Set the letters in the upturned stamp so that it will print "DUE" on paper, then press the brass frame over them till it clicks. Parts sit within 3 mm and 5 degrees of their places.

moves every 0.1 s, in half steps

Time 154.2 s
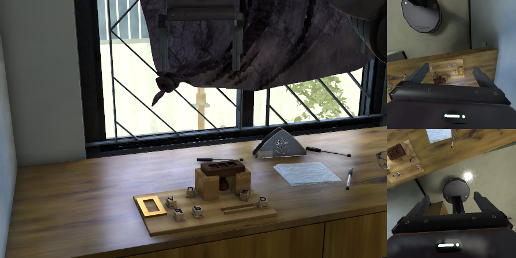C516 R595525480501600500600499507110e664454449 L500528442500600500400500494110e506451367

R503498498 L503498498
B502500495
B509500481
B517499463
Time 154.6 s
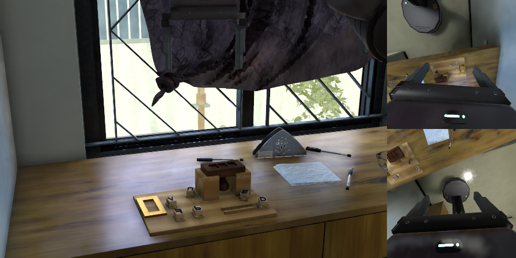C516 R599525482501600501600499503110e666454449 L502527448500600500400500497110e506451371

B524499449
B528499441
B529499438
B527498442
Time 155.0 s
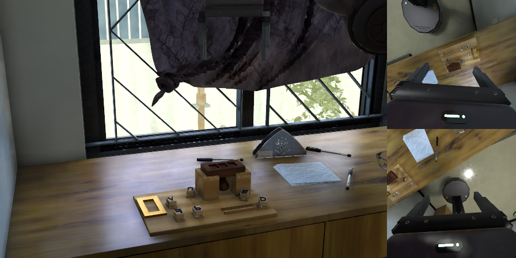C516 R621526498501600500599499484110e679454451 L519528482500600499401500516110e508451403

B522498452
B515499468
B506500485
hold
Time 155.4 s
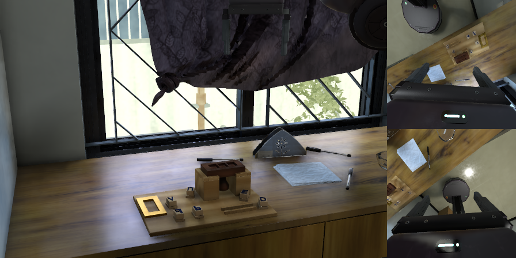C516 R632525501500600500597500476110e688453451 L529528494500600500403500524110e512451420

hold
hold
hold
hold
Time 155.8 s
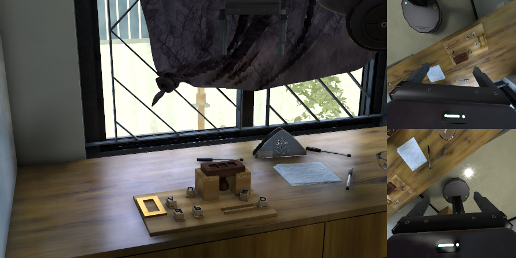C516 R630525501501600500597499477110e687454451 L528528493500600500403500524110e512451420

hold
hold
hold
hold
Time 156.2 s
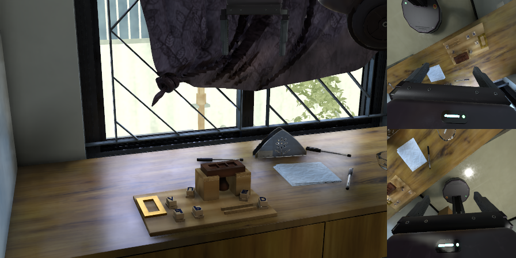C516 R631525501501600500597499476110e687454451 L529528494500600500403500524110e512451420

L501528498500500500460e504494508
L503560502500502500460e499502516
L502582508500502500460e483520529
L498594513502502501460e474532543
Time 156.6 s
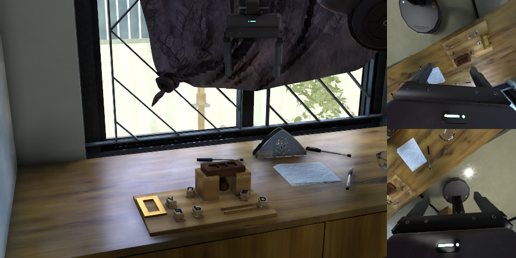C516 R631525501501600500597499476110e687454451 L528542495500600499403500525087e510452423

L499600516502502501460e473538551
L499600516500500500460e477540557
L499600516500502500465e478544558
L500598514e480548554
